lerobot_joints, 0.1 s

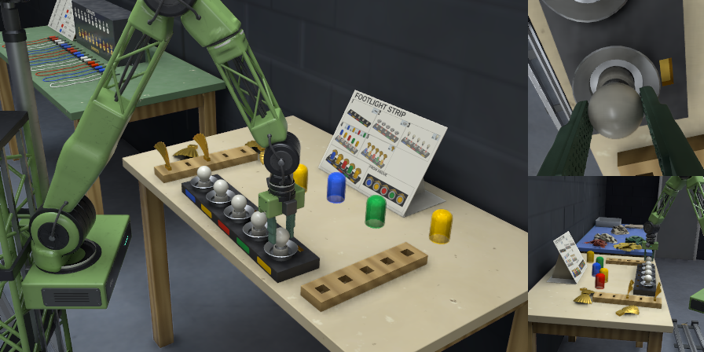R joints 4 24 130 0 26 -127, 628 -40 80, 0 0 -100, 84 54 0, 43. Torso joints 547. Base. Camera 580 -1455 959, 0 90 -44, 100 0 0
{"j1.pos": 4.1, "j2.pos": 24.4, "j3.pos": 129.8, "j4.pos": 0.4, "j5.pos": 25.7, "j6.pos": -127.3, "grip.pos": 42, "t1.pos": 546.7, "forward.pos": 0.0, "left.pos": 0.0, "turn_left.pos": 0.0}

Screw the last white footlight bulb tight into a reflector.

{"j1.pos": 4.1, "j2.pos": 24.4, "j3.pos": 129.8, "j4.pos": 0.4, "j5.pos": 25.7, "j6.pos": -115.3, "grip.pos": 40, "t1.pos": 546.7, "forward.pos": 0.0, "left.pos": 0.1, "turn_left.pos": 0.0}
